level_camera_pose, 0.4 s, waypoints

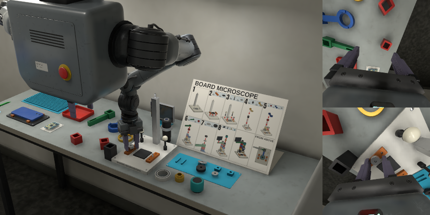R -143 874 1418, 0 100 0, 93 0 37, 34. L -369 775 1565, 0 100 0, -57 0 -82, 94. Base. Camera 914, -1 44 90, 100 2 0
R464719604500600500593500537034 L408694641500600500443500418094 B500500500

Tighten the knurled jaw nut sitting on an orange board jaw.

R465718605500600500527500596034
